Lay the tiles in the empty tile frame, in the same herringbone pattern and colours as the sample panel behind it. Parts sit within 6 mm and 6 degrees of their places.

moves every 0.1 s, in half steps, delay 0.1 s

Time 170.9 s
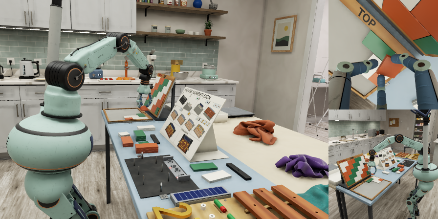C512 R463583669493599512543514411038t500480643i528510645m472511645e436485588

R472512568502524499500
R485506537502514499500
R494500515
hold
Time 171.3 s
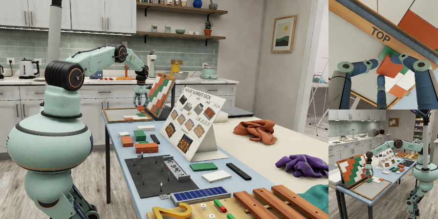C512 R459585679495599513531514406038t500480643i528510645m471511645e433494593

hold
hold
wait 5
R500500500
B500504500
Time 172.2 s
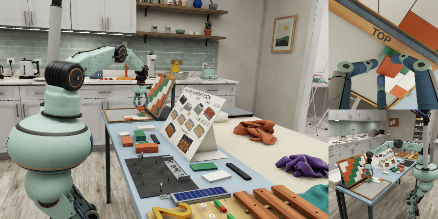C512 R459585679495599514532515406038t500480643i528510645m471511645e433494593

B501512500
B502520500
B503526500
R500502503 B503528500
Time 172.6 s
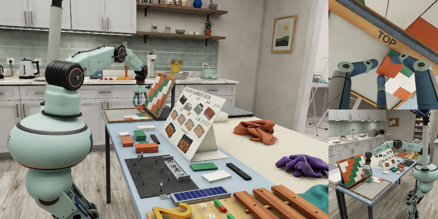C512 R456585686495599514532515406038t500480643i528510645m471511645e430494600

B503525500
B502519500
B501511500
hold
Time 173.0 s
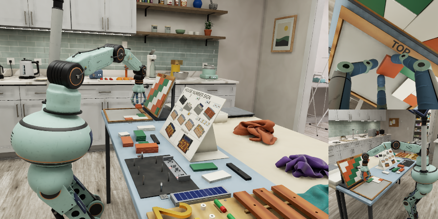C512 R453585695495599514532514406038t500480643i528510645m471511645e427495609

hold
hold
hold
hold
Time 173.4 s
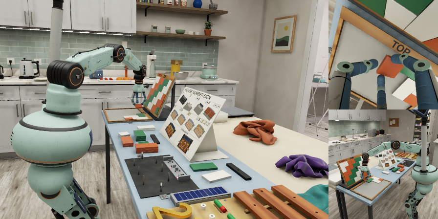C512 R454585695495599514532515406038t500480643i528510645m471511645e427495609

hold
hold
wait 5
R500502500
R500512500
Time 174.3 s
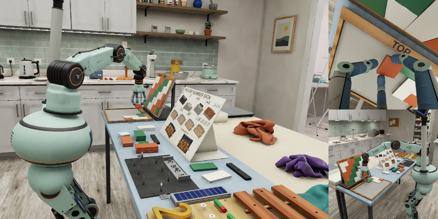C512 R454585695495599514532515406038t500480643i528510645m471511645e427495609

R500522500
R500524500
R500520500
R501510502
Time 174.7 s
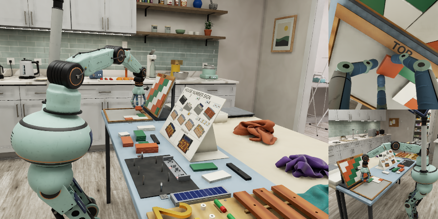C512 R454590695495599514532515406038t500480643i528510645m471511645e428497609

hold
R500500500
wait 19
R500494500
R500490500
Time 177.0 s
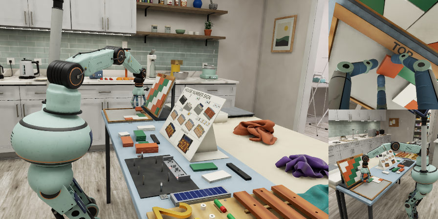C512 R454590695495599514532515406038t500480643i528510645m471511645e428498609

R500482500
R500478500
R500484500
hold
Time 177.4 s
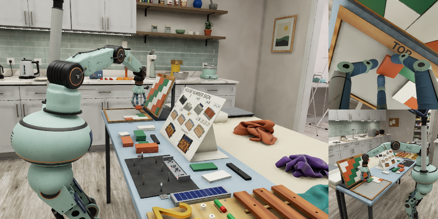C512 R454586695495599514532515406038t500480643i528510645m471511645e427496609

hold
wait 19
R499494498
R499488498
R500482500
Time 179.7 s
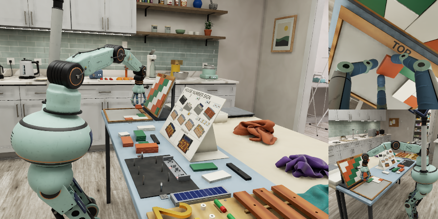C512 R454585695495599514532515406038t500480643i528510645m471511645e427495609

R502480499
R500486500
R500494500
hold
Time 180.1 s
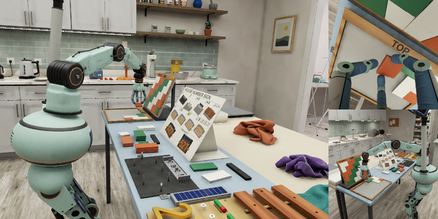C512 R454582695495599514532515406038t500480643i528510645m471511645e427493608

hold
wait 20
R500494500
R500490500
R500482500
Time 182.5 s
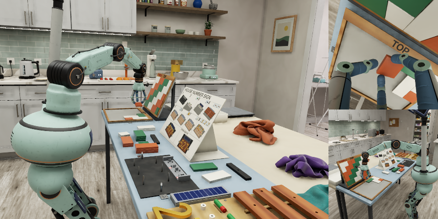C512 R454581695495599514532515406038t500480643i528510645m471511645e427493608

R500478500
hold
R500496500
hold
